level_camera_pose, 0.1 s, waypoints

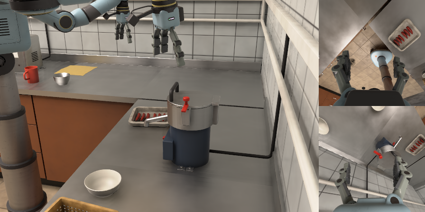R 28 220 887, 11 99 12, -42 -7 90, 104. L -184 313 1657, 0 100 0, 51 0 -86, 104. Camera 659, -1 38 93, 100 2 0
R507555472511599512458493590104 L454578664500600500551500414104

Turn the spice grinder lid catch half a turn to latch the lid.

R512563474515598516464490593104
